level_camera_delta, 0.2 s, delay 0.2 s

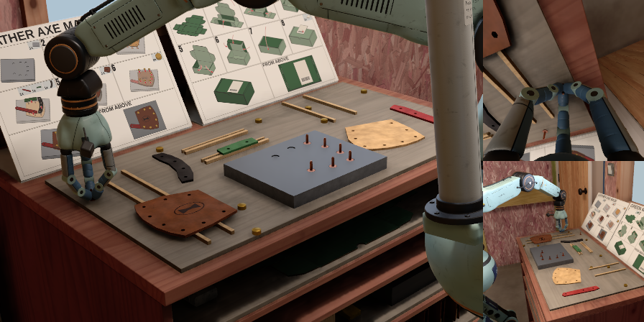R -291 603 1276, 0 100 0, -96 0 27, 1, tips 0 -8 146, 7 3 146, -8 4 146. Base. Camera 630, -2 40 92, 100 4 0

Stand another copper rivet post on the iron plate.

R503497501500500500499t500505498i495498498m505498498 B500500500
